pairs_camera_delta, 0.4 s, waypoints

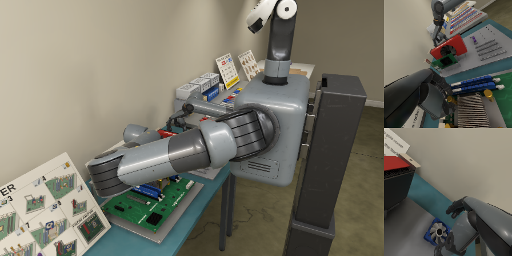R -83 16 1480, 0 91 42, -89 -19 41, 76, tips 17 0 123, 28 93 125, 6 93 125, -13 41 67. L -179 158 1118, 1 91 41, -2 41 -91, 17, tips 17 -30 123, 25 -64 125, 6 -64 125, -13 -40 66. Base. Camera 702, 0 -90 -43

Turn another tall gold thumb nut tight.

R: position x=+0 y=+0 z=+0 grip=+1 thumb thumb_x=+0 thumb_y=+0 thumb_z=+1 index index_x=+0 index_y=+0 index_z=+0 middle middle_x=+0 middle_y=+0 middle_z=+0 | L: position x=+1 y=-1 z=+3 rotation rx=+0.6 ry=-41.2 rz=-18.7 thumb thumb_x=+0 thumb_y=+0 thumb_z=+0 index index_x=+0 index_y=+0 index_z=+0 middle middle_x=+0 middle_y=+1 middle_z=+0 ring ring_x=+0 ring_y=+0 ring_z=+0 | base forward=+0 left=+0 turn_left=+0.0
